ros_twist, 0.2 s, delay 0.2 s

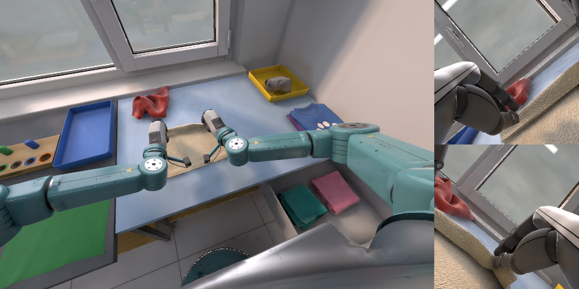R 623 -130 749, 68 9 -73, 73 4 68, 0, tips 16 40 125, 21 53 126, 4 52 125. L 625 31 751, 64 -9 -76, -76 4 -64, 0, tips 14 -40 123, 22 -55 126, 3 -53 125. Base. Head -20 54. Camera 203 -25 1204, 55 -20 -81, -34 -94 0

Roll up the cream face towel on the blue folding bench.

right_twist: {linear: {x: 0.000, y: 0.000, z: 0.000}, angular: {x: 0.00, y: 0.00, z: 0.00}}
right_gripper: {position: 0.000}
right_thumb: {thumb_x: 0.000, thumb_y: 0.000, thumb_z: 0.000}
right_index: {index_x: 0.000, index_y: 0.000, index_z: 0.000}
right_middle: {middle_x: 0.000, middle_y: 0.000, middle_z: 0.000}
left_twist: {linear: {x: 0.018, y: 0.001, z: 0.019}, angular: {x: 0.03, y: 0.61, z: 0.01}}
left_gripper: {position: 0.026}
left_thumb: {thumb_x: 0.000, thumb_y: 0.000, thumb_z: 0.000}
left_index: {index_x: -0.006, index_y: 0.001, index_z: -0.003}
left_middle: {middle_x: 0.000, middle_y: 0.000, middle_z: 0.000}
cmd_vel: {linear: {x: 0.000, y: 0.000}, angular: {z: 0.00}}
head: {pan: 0.00, tilt: 0.00}
